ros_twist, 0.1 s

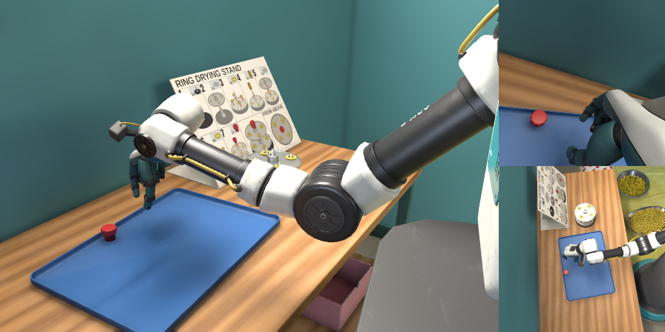R 655 -283 85, 10 12 -99, 84 -55 1, 27, tips 15 18 124, 15 76 125, 6 44 74, -10 40 66, -22 39 60. Base. Camera 137 380 502, 36 -85 -39, -92 -39 0

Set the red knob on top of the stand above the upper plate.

twist: {linear: {x: 0.079, y: 0.083, z: -0.015}, angular: {x: -0.22, y: 0.15, z: 0.56}}
gripper: {position: 0.027}
thumb: {thumb_x: 0.000, thumb_y: 0.000, thumb_z: 0.000}
index: {index_x: 0.000, index_y: 0.000, index_z: 0.000}
middle: {middle_x: 0.000, middle_y: 0.000, middle_z: 0.000}
ring: {ring_x: 0.000, ring_y: 0.000, ring_z: 0.000}
little: {little_x: 0.000, little_y: 0.000, little_z: 0.000}
cmd_vel: {linear: {x: 0.000, y: 0.000}, angular: {z: 0.00}}
